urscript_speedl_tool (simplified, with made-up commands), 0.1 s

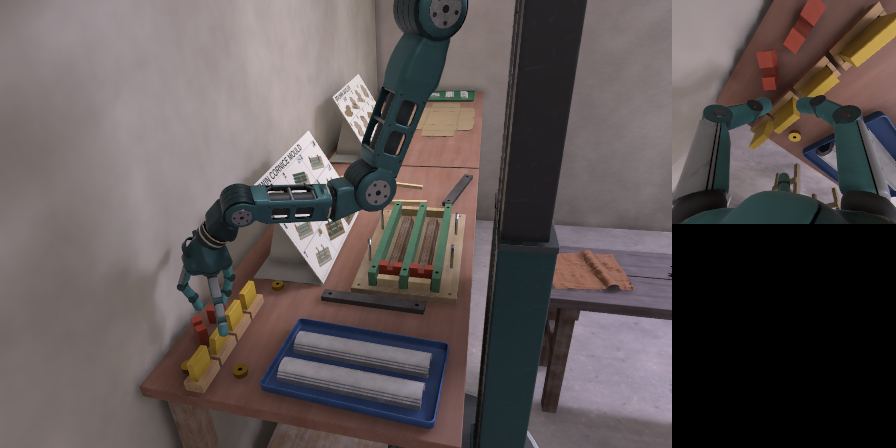R -307 600 797, -11 99 -5, 99 11 -9, 94, tips 0 -26 152, 22 13 152, -100 57 133. Base. Camera 701, -4 47 88, 100 8 0

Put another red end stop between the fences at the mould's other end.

speedl(in_tool([-0.017, -0.064, 0.091, 0.03, -0.06, -0.22]), a=5)
rq_move(92)
set_thumb([0.000, 0.000, 0.000])
set_index([0.000, 0.000, 0.000])
set_middle([0.000, 0.000, 0.000])
set_base([0.000, 0.000, 0.00])
